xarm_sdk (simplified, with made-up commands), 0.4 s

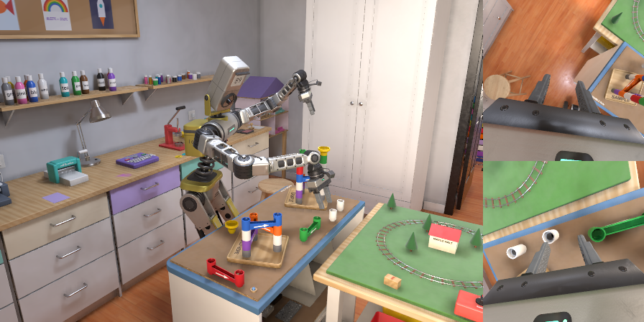R 613 -266 102, 32 -4 -94, -41 -90 -10, 54. L 481 338 382, 36 10 -93, 5 -99 -9, 50. Base. Camera 699 -1779 780, -28 91 -31, 96 28 -2
right.set_servo_cartesian([613.1, -266.3, 101.9, -174.0, -18.2, -26.5])
right.set_gripper_position(419)
left.set_servo_cartesian([481.1, 338.0, 382.4, -174.5, -21.5, 1.0])
left.set_gripper_position(388)
base.move(0.0, 0.0, 0.0)

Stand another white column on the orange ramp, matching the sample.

right.set_servo_cartesian([634.7, -207.4, 92.4, -178.8, -20.9, 7.9])
left.set_servo_cartesian([480.9, 338.0, 382.3, -174.6, -21.5, 1.0])
base.move(0.0, -0.1, 0.0)
